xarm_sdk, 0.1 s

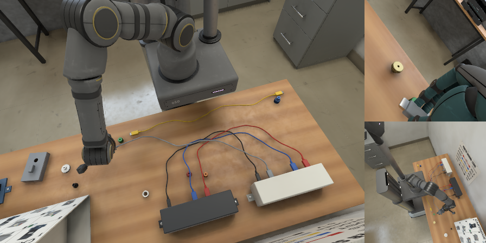R 240 -313 100, 0 0 -100, -98 -18 0, 12, tips 12 24 105, 17 48 106, 4 49 105. Base. Camera 586 -76 769, -49 5 -87, 25 97 -8
arm.set_servo_cartesian([239.5, -313.4, 99.7, -179.9, 0.1, -79.5])
arm.set_gripper_position(126)
arm.move_thumb(11.7, 24.0, 104.7)
arm.move_index(17.1, 47.7, 105.7)
arm.move_middle(3.5, 49.4, 105.2)
base.move(0.0, 0.0, 0.0)

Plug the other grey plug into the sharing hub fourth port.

arm.set_servo_cartesian([261.4, -291.6, 115.4, -179.9, 0.1, -69.0])
arm.set_gripper_position(0)
arm.move_thumb(14.3, 43.8, 98.3)
arm.move_index(16.6, 35.1, 100.5)
arm.move_middle(3.7, 44.6, 103.3)
